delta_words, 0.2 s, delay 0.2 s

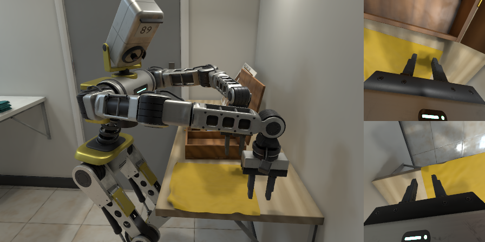R 209 434 596, -3 100 1, -100 -3 9, 37. L 184 425 837, -2 100 0, 100 2 -3, 38. Base. Camera 1311, 0 34 94, 100 1 0

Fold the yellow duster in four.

R right 0 tipaway 0 L right 45 down 9 near 9 ccw 1 B500500500
